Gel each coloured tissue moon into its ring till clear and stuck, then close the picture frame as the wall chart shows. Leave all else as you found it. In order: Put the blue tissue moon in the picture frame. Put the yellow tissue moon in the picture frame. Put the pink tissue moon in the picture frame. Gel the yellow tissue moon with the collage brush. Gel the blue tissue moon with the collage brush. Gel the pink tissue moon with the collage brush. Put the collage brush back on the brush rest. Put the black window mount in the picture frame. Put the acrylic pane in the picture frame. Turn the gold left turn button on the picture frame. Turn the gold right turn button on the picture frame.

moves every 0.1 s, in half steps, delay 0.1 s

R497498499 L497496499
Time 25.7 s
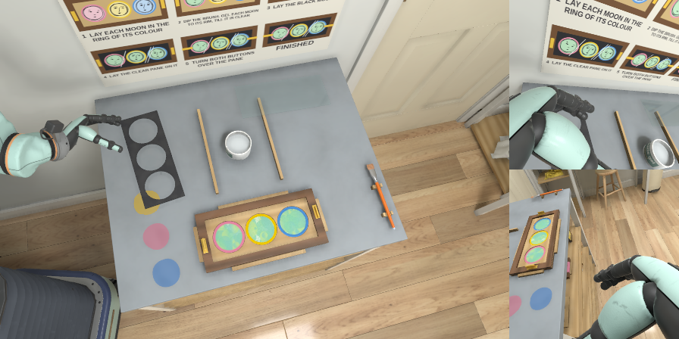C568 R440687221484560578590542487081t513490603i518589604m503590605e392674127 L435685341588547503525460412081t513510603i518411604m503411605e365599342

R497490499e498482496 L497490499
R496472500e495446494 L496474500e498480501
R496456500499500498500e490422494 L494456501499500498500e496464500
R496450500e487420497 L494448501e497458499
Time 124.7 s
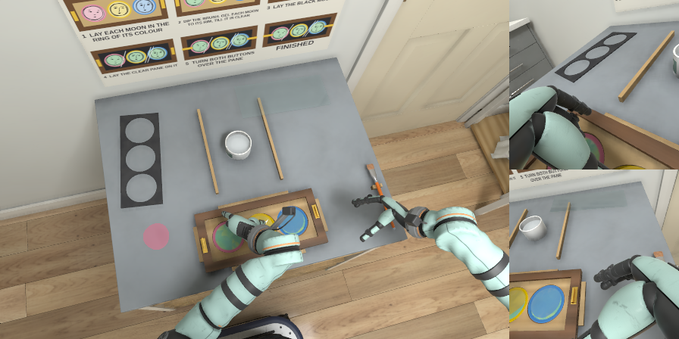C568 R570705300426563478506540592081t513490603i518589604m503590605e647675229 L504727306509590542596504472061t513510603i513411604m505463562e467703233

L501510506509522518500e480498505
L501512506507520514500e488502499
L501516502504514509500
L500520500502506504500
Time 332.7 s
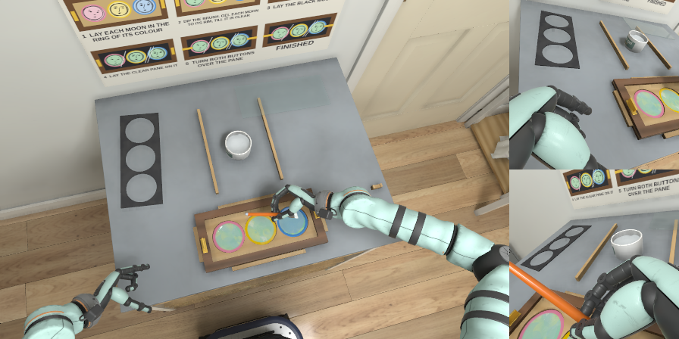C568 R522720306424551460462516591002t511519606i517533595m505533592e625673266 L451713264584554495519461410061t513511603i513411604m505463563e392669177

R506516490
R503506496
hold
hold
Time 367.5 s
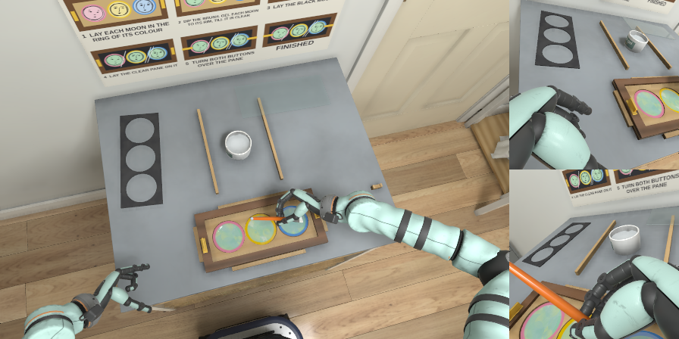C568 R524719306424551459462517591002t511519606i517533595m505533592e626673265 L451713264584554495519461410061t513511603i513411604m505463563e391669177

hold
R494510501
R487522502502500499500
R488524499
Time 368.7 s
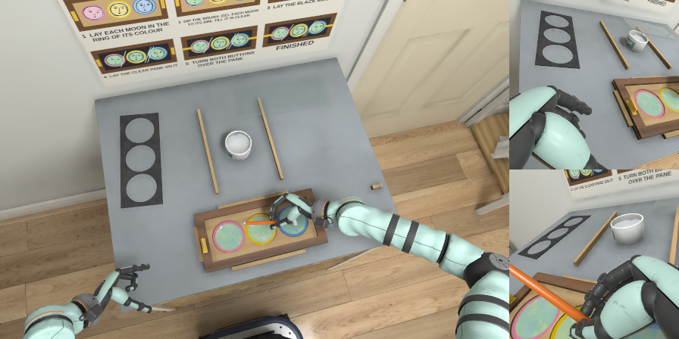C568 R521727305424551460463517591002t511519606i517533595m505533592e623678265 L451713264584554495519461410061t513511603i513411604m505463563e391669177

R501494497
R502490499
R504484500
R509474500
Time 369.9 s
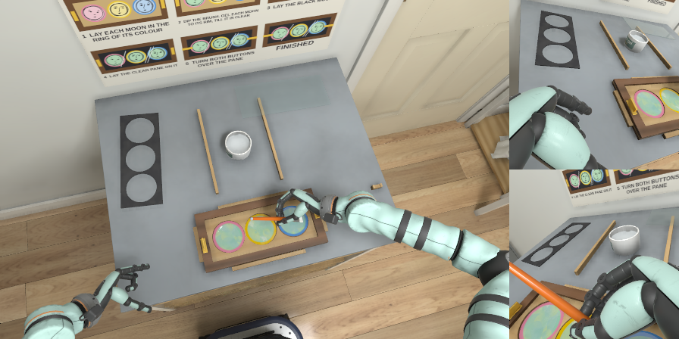C568 R524719306424551460463517591002t511519606i517533595m505533592e626673265 L451713264584554495519461410061t513511603i513411604m505463563e391669177

hold
hold
hold
hold
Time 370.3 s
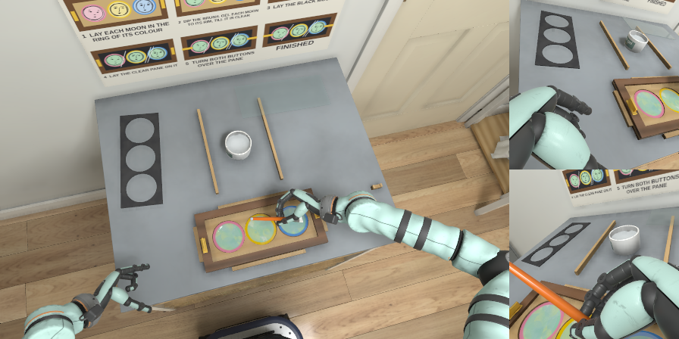C568 R524719306424551460463517591002t511519606i517533595m505533592e626673265 L451713264584554495519461410061t513511603i513411604m505463563e391669177

hold
hold
hold
hold
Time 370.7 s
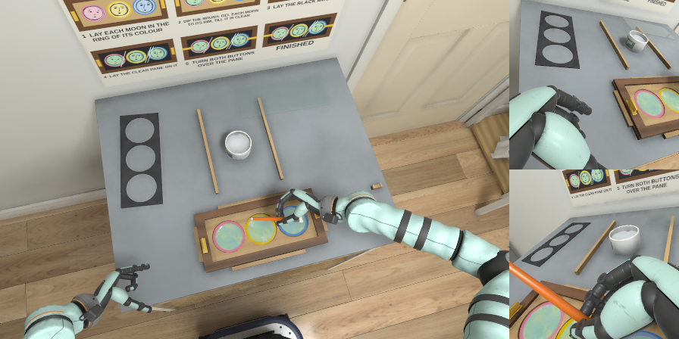C568 R524719306424551460463517591002t511519606i517533595m505533592e626673265 L451713264584554495519461410061t513511603i513411604m505463563e391669177

hold
hold
hold
hold
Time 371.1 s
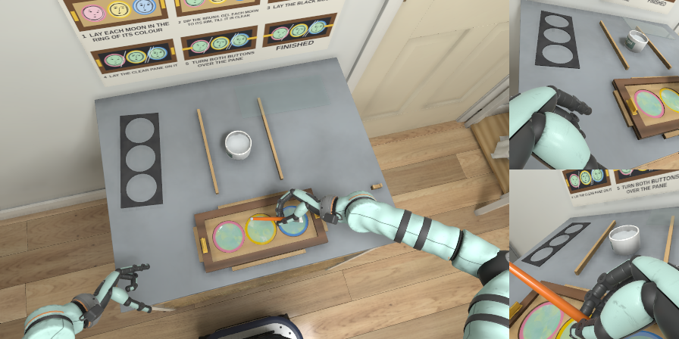C568 R524719306424551460463517591002t511519606i517533595m505533592e626673265 L451713264584554495519461410061t513511603i513411604m505463563e391669177

hold
hold
hold
hold
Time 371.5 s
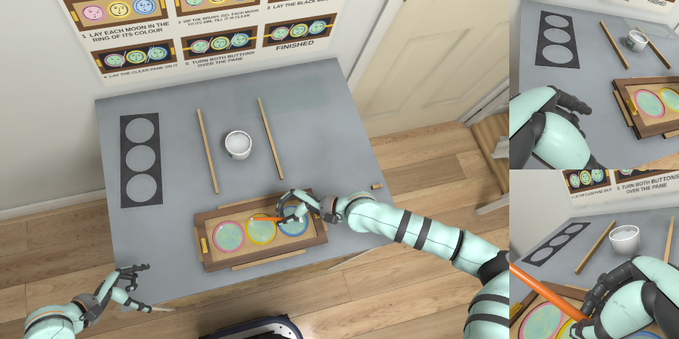C568 R524719306424551460463517591002t511519606i517533595m505533592e626673265 L451713264584554495519461410061t513511603i513411604m505463563e391669177

hold
hold
hold
hold
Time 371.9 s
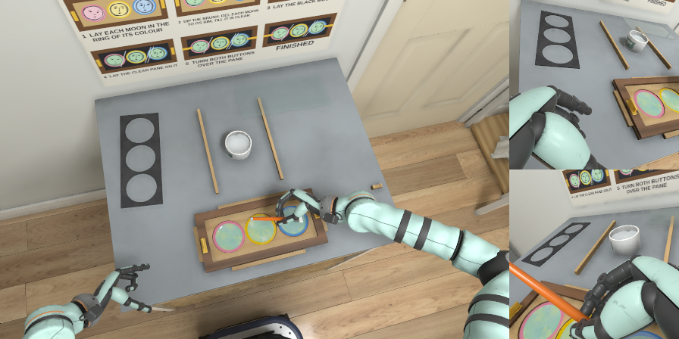C568 R524719306424551460463517591002t511519606i517533595m505533592e626673265 L451713264584554495519461410061t513511603i513411604m505463563e391669177

hold
hold
hold
hold
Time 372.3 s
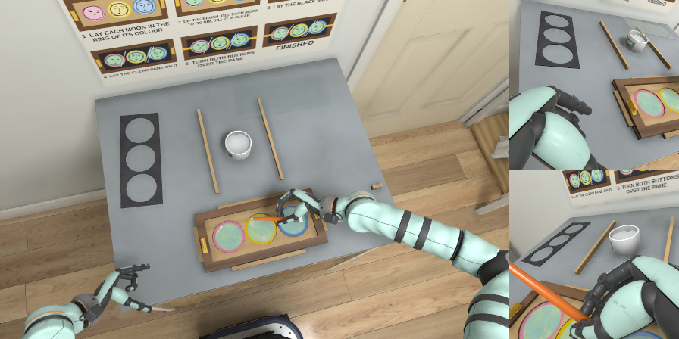C568 R524719306424551460463517591002t511519606i517533595m505533592e626673265 L451713264584554495519461410061t513511603i513411604m505463563e391669177

hold
hold
hold
hold
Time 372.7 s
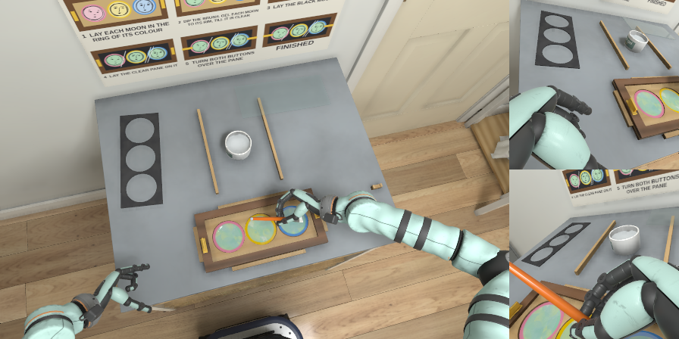C568 R524719306424551460463517591002t511519606i517533595m505533592e626673265 L451713264584554495519461410061t513511603i513411604m505463563e391669177

R491506504
R483518511
R482522509
R487520506
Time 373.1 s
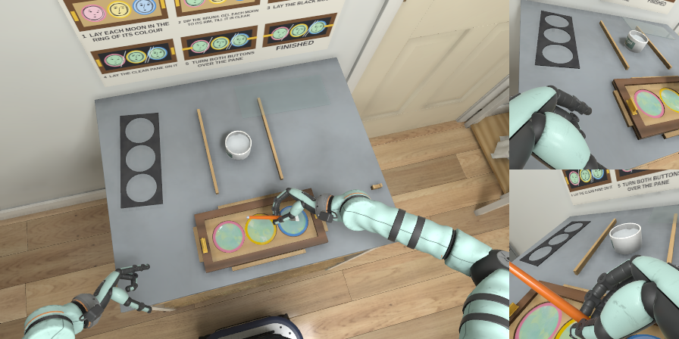C568 R521723307424551459462517591002t511519606i517533595m505533592e623676266 L451713264584554495519461410061t513511603i513411604m505463563e391669177

R495518503
R500514500
R502508495
hold
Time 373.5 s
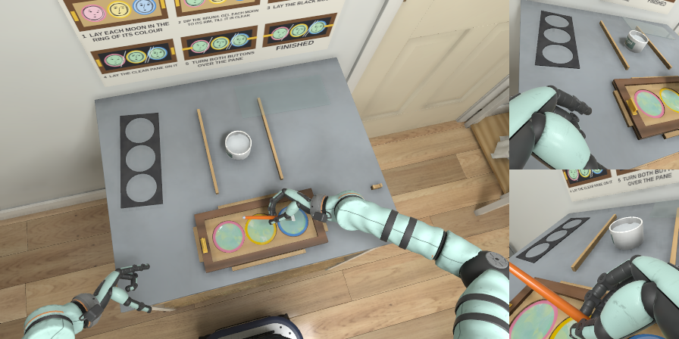C568 R520727308424551459462517591002t511519606i517533595m505533592e621679265 L451713264584554495519461410061t513511603i513411604m505463563e391669177

R502498495
R503496492
R503496492
R503498492
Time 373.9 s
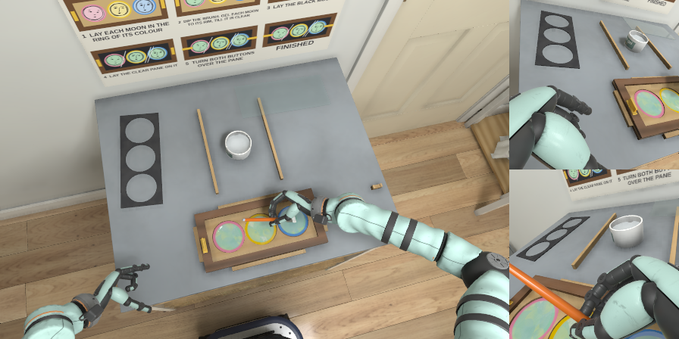C568 R521727307424551460463517591002t511519606i517533595m505533592e622679265 L451713264584554495519461410061t513511603i513411604m505463563e391669177

R503498492
R501498493e501496502
Re499498503
R501494497
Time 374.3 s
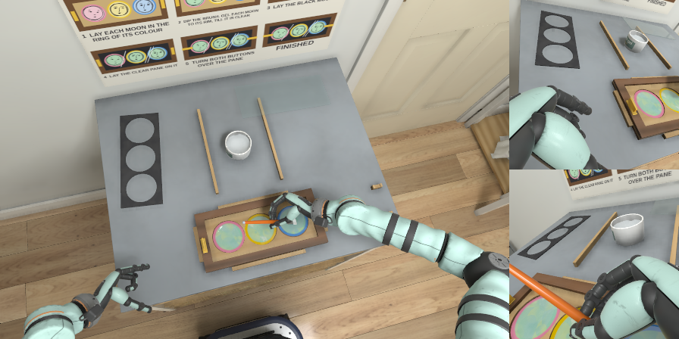C568 R521727306424551460463517591002t511519606i517533595m505533592e622678265 L451713264584554495519461410061t513511603i513411604m505463563e391669177

R504490498
R504484500
R509474500
R513468500
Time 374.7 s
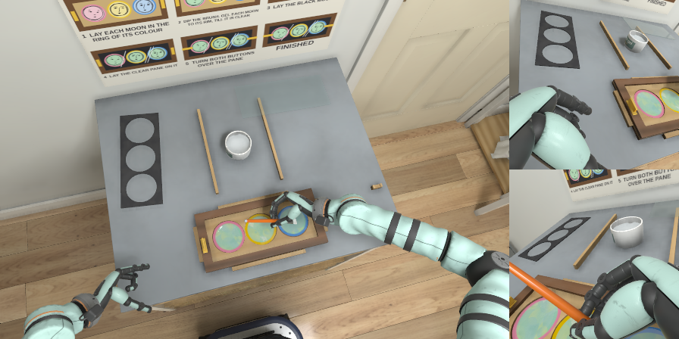C568 R521725306424551460463517591002t511519606i517533595m505533592e623677265 L451713264584554495519461410061t513511603i513411604m505463563e391669177

R513470500
R511474499
R506484499
hold
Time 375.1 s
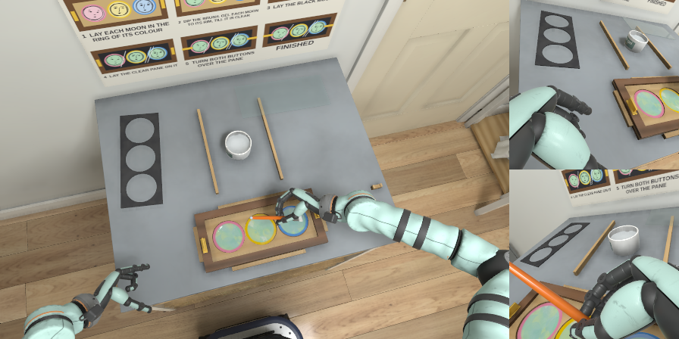C568 R524719306424551460463517591002t511519606i517533595m505533592e626673265 L451713264584554495519461410061t513511603i513411604m505463563e391669177

hold
hold
hold
hold
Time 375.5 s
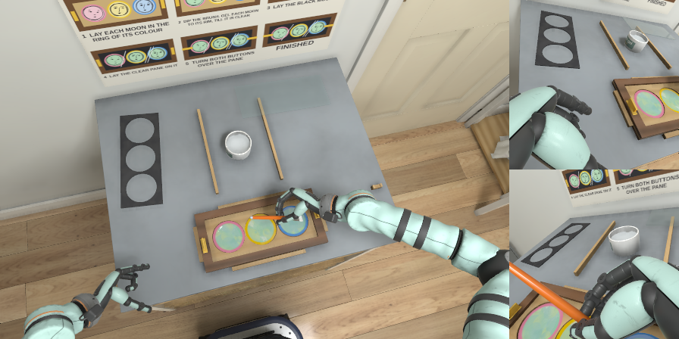C568 R524719306424551460463517591002t511519606i517533595m505533592e626673265 L451713264584554495519461410061t513511603i513411604m505463563e391669177

hold
hold
hold
hold
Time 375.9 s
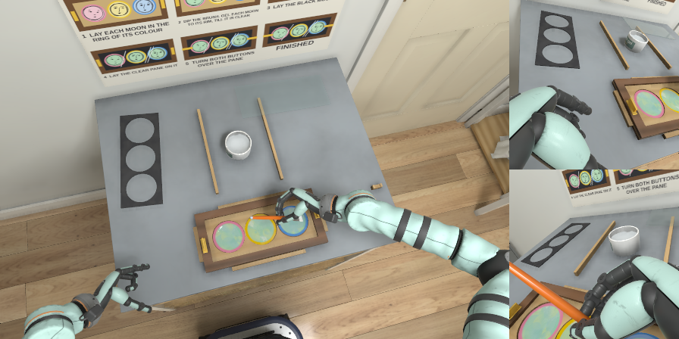C568 R524719306424551460463517591002t511519606i517533595m505533592e626673265 L451713264584554495519461410061t513511603i513411604m505463563e391669177

hold
hold
hold
hold
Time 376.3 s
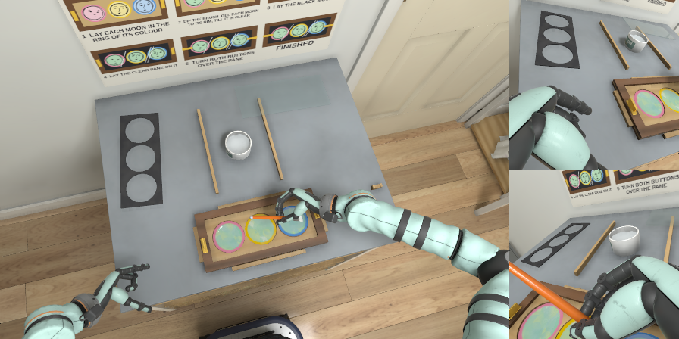C568 R524719306424551460463517591002t511519606i517533595m505533592e626673265 L451713264584554495519461410061t513511603i513411604m505463563e391669177

hold
hold
hold
hold
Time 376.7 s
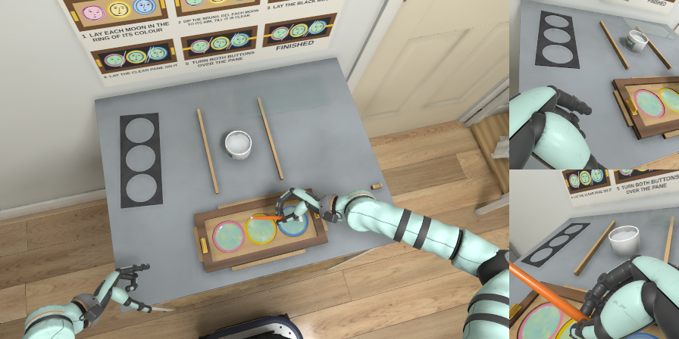C568 R524719306424551460463517591002t511519606i517533595m505533592e626673265 L451713264584554495519461410061t513511603i513411604m505463563e391669177

hold
hold
hold
hold
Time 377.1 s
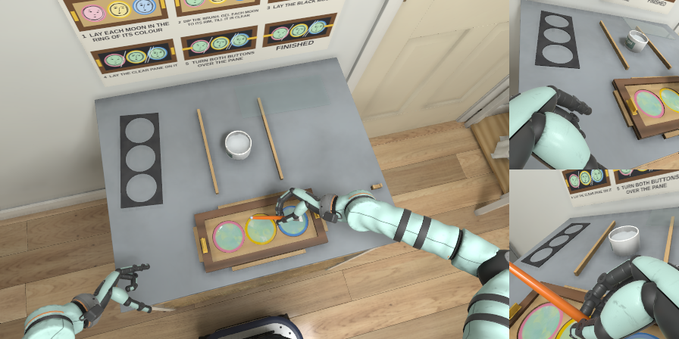C568 R524719306424551460463517591002t511519606i517533595m505533592e626673265 L451713264584554495519461410061t513511603i513411604m505463563e391669177

hold
hold
hold
hold
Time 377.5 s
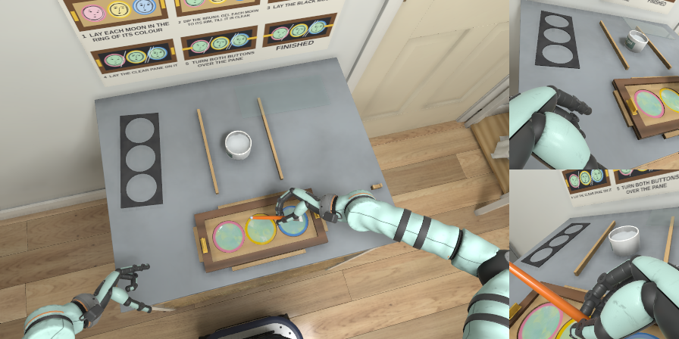C568 R524719306424551460463517591002t511519606i517533595m505533592e626673265 L451713264584554495519461410061t513511603i513411604m505463563e391669177

hold
hold
hold
hold
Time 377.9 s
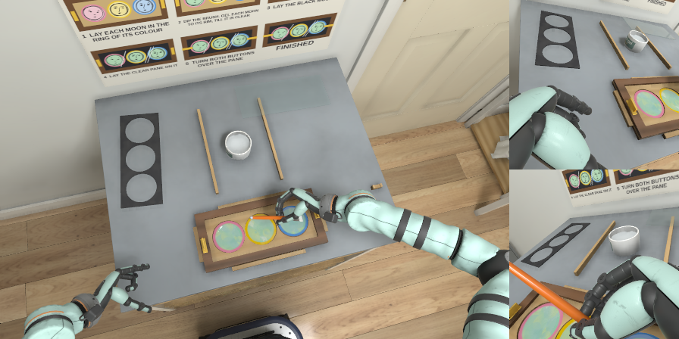C568 R524719306424551460463517591002t511519606i517533595m505533592e626673265 L451713264584554495519461410061t513511603i513411604m505463563e391669177

hold
hold
hold
R503512510
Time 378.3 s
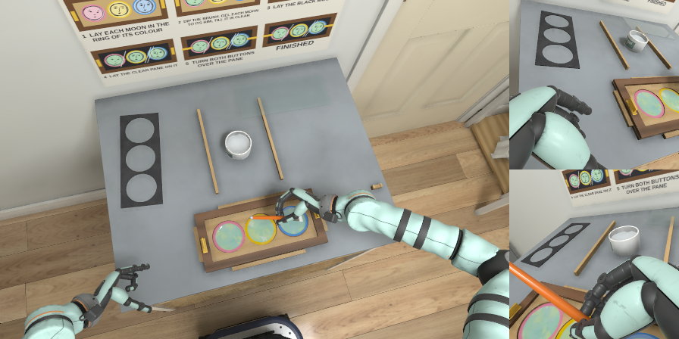C568 R524719306424551460463517591002t511519606i517533595m505533592e626673265 L451713264584554495519461410061t513511603i513411604m505463563e391669177

R504528522
R509526522
R513518513501500502500
R508512507
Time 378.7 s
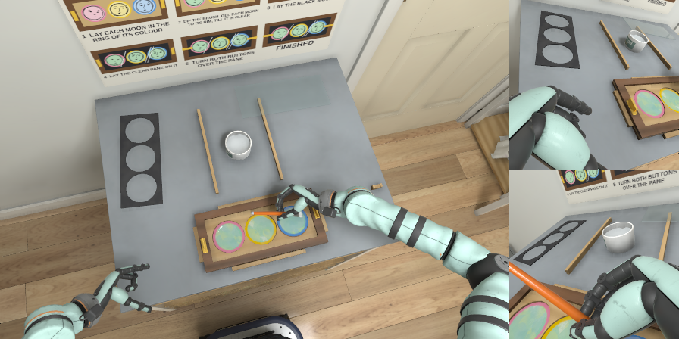C568 R526725311424551459462517591002t511519606i517533595m505533592e623679263 L451713264584554495519461410061t513511603i513411604m505463563e391669177

R500506504
R487502506
R478498509
R474496506
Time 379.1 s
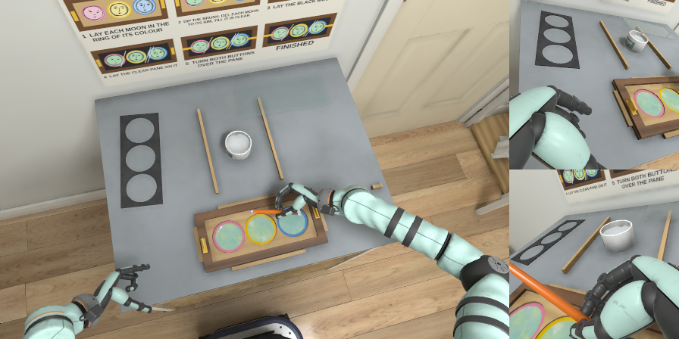C568 R524726312424551459462516591002t511519606i517533595m505533592e622681264 L451713264584554495519461410061t513511603i513411604m505463563e391669177

R471496501
R473496495
R475498490
R475496486e487488515
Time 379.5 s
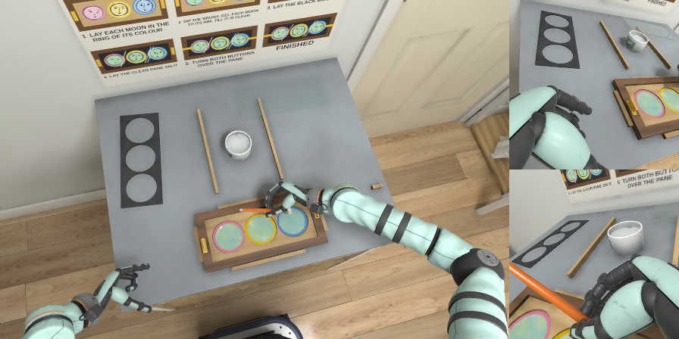C568 R517726312424551459462516591002t511519606i517533595m505533592e617681267 L451713264584554495519461410061t513511603i513411604m505463563e391669177

R477496480
R482496478
R488498475
R495496476
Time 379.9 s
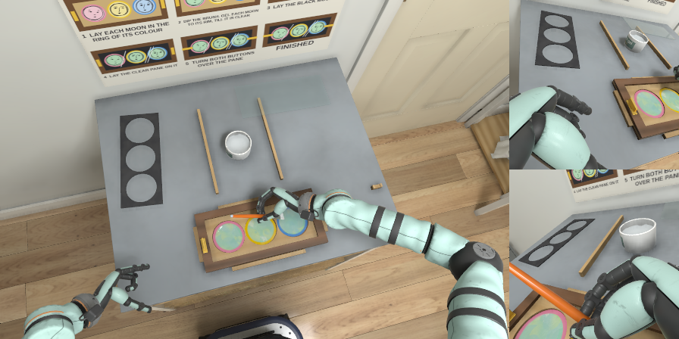C568 R513726308424551459462516591002t511519606i517533595m505533592e616678270 L451713264584554495519461410061t513511603i513411604m505463563e392669177

R499492480
R501482488
R502474495
R502482499
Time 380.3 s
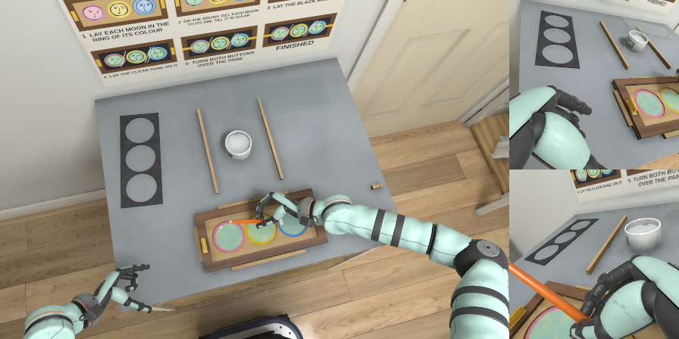C568 R512724305424551460462516591002t511519606i517533595m505533592e617675271 L451713264584554495519461410061t513511603i513411604m505463563e392669177

R501492497
R501496497
hold
hold
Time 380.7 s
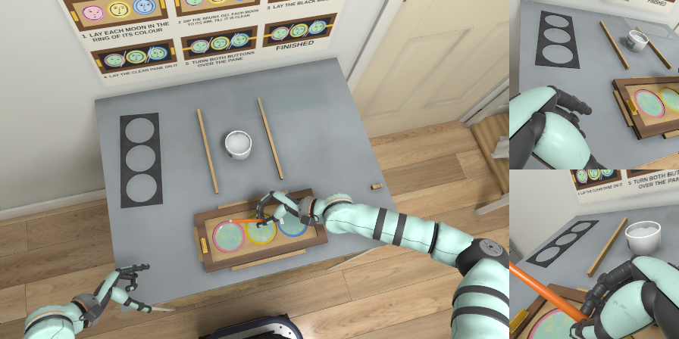C568 R512723305424551459462516591002t511519606i517533595m505533592e617674271 L451713264584554495519461410061t513511603i513411604m505463563e392669177

hold
hold
hold
hold
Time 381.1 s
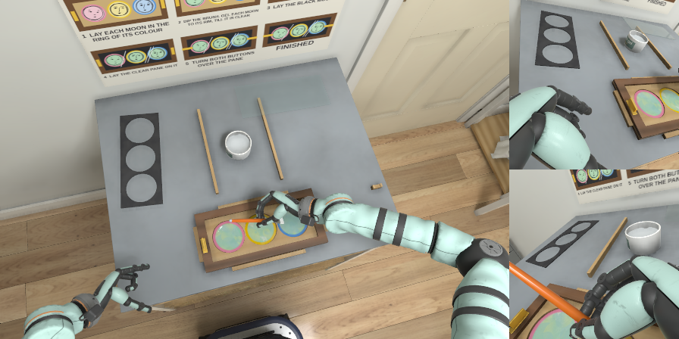C568 R512723305424551459462516591002t511519606i517533595m505533592e617674271 L451713264584554495519461410061t513511603i513411604m505463563e392669177

hold
hold
hold
hold
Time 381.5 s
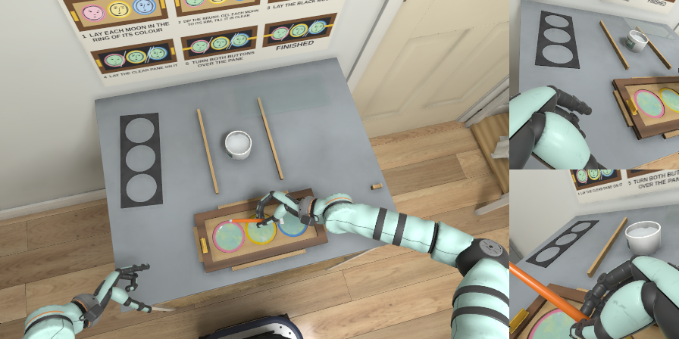C568 R512723305424551459462516591002t511519606i517533595m505533592e617675271 L451713264584554495519461410061t513511603i513411604m505463563e392669177

hold
hold
hold
hold
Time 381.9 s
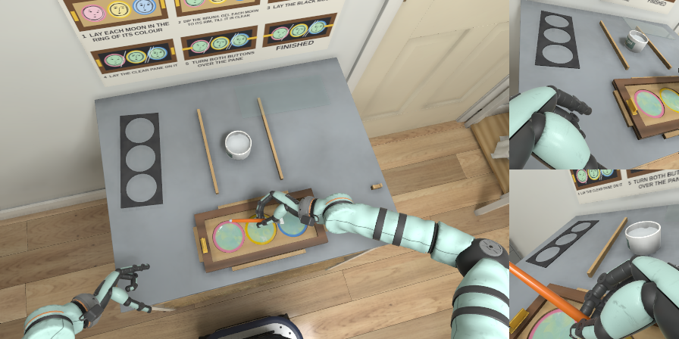C568 R512723305424551459462516591002t511519606i517533595m505533592e617675271 L451713264584554495519461410061t513511603i513411604m505463563e392669177

hold
hold
hold
hold
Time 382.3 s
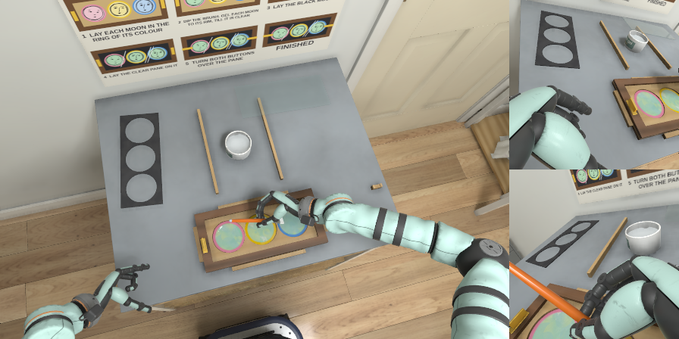C568 R512723305424551459462516591002t511519606i517533595m505533592e617675271 L451713264584554495519461410061t513511603i513411604m505463563e392669177

hold
hold
hold
hold
